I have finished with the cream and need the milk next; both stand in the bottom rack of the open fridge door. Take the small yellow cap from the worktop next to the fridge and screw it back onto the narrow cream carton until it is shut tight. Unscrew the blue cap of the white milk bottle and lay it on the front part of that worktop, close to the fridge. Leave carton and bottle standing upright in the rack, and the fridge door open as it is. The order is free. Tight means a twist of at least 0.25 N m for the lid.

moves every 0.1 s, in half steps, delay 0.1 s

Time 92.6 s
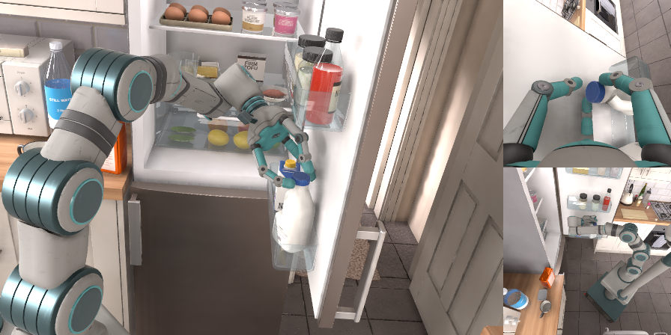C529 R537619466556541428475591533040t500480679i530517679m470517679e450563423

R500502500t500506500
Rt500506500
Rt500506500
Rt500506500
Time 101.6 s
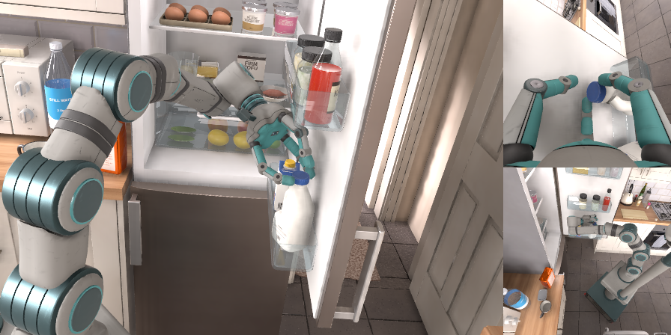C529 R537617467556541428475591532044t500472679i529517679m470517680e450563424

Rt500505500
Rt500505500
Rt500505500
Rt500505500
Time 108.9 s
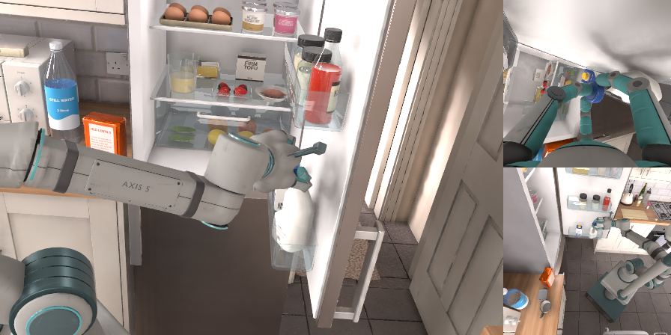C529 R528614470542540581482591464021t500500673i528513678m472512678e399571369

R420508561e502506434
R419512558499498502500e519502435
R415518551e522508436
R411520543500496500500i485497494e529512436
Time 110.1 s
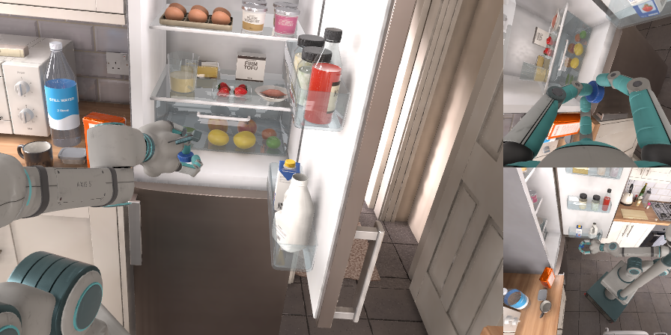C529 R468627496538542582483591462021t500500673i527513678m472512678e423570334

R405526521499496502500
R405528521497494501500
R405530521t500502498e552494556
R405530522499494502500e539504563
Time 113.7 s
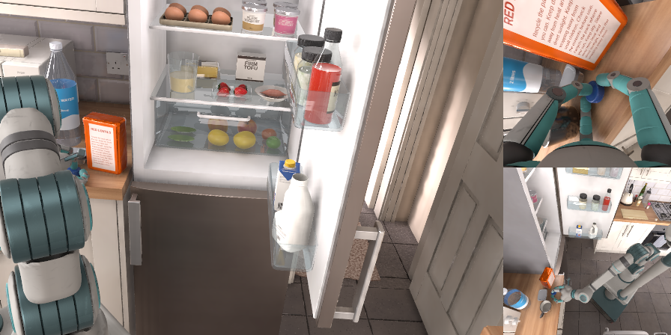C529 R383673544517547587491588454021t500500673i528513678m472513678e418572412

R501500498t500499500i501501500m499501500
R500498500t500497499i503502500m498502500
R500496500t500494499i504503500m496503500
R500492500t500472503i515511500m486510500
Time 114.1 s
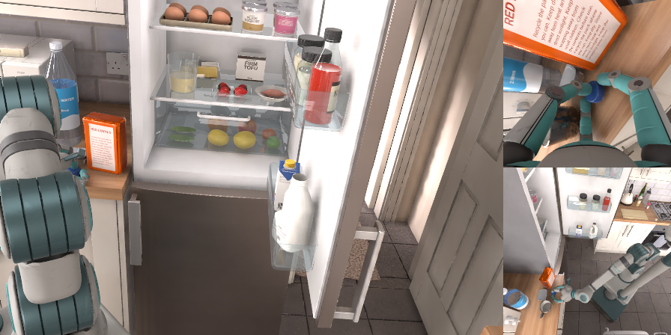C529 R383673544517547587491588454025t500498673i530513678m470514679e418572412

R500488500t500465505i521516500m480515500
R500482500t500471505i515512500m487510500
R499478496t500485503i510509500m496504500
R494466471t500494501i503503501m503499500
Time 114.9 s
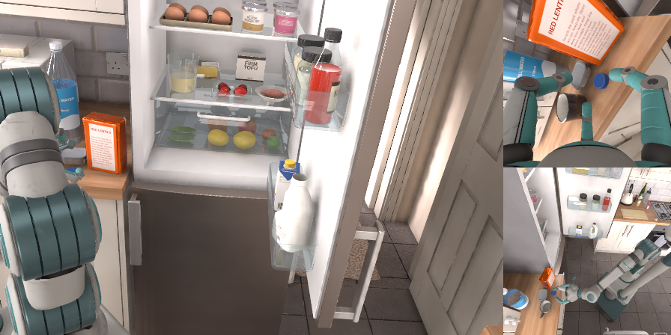C529 R381660531516546587491589454072t500460679i545526679m460523679e422565401

R490470446i491495500
R492478460
R494486473
R498492487
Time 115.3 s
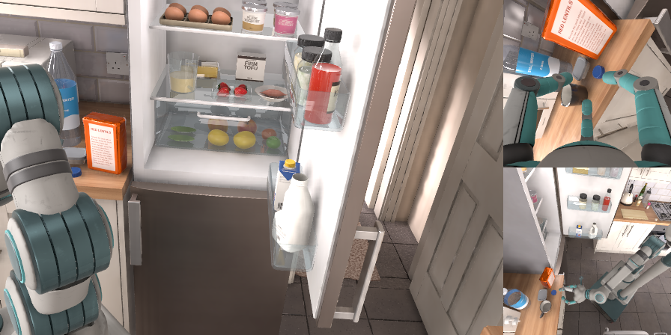C529 R379655520516546587491589454061t500460679i536520679m465520679e427561391

R499498496
hold
hold
hold
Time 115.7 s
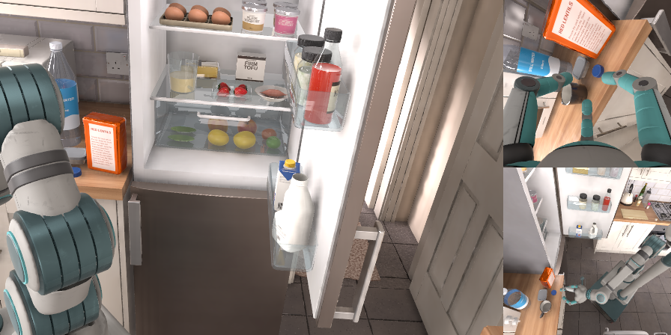C529 R379654519516547587491588454060t500460679i535520679m466520679e427561390

hold
hold
hold
hold
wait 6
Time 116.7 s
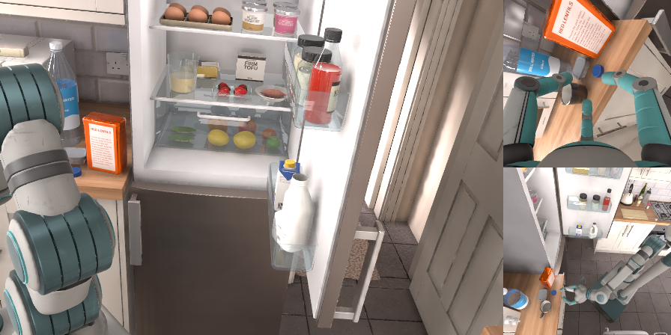C529 R379654519516547587491588454060t500460679i535520679m466520679e427561390

hold
hold
hold
hold
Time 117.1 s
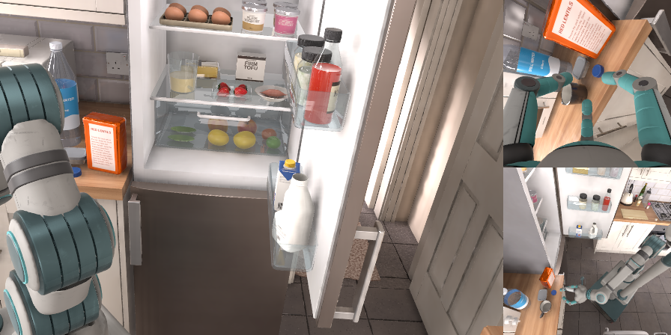C529 R379654519516547587491588454060t500460679i535520679m466520679e427561390

done
